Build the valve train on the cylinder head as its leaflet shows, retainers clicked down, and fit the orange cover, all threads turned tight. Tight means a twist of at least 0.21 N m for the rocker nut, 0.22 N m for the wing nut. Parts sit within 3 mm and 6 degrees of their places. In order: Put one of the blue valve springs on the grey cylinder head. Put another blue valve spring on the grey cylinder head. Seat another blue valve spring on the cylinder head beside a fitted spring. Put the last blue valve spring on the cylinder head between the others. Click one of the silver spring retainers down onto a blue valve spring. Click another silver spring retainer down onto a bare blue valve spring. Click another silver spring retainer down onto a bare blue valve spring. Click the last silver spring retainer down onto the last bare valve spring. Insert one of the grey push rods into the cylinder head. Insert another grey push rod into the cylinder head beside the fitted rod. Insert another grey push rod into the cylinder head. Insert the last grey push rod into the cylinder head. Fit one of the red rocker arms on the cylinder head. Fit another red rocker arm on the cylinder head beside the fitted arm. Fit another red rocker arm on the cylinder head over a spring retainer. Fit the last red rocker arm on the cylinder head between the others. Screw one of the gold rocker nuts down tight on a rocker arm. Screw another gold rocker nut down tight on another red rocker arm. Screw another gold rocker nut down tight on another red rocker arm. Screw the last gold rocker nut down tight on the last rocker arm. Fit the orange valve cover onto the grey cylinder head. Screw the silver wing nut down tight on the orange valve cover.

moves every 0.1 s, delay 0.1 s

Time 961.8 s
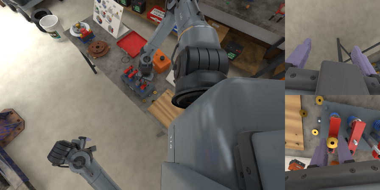C568 R508716364500600500410500543025e541580381 L427685246500600500508500600094e496646191 E415568

hold
hold
R500501500500524500500
R500501500500548500500
R500501500501555500500
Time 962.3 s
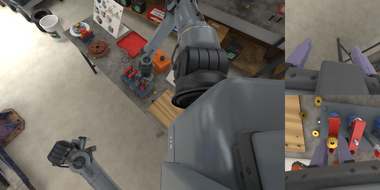C568 R508716364501600500417500556025e541581381 L427685246500600500508500600094e496646191 E415568

R500501500501555500500
R500501500500556500500
R500501500501556500500
R500501500501556500500
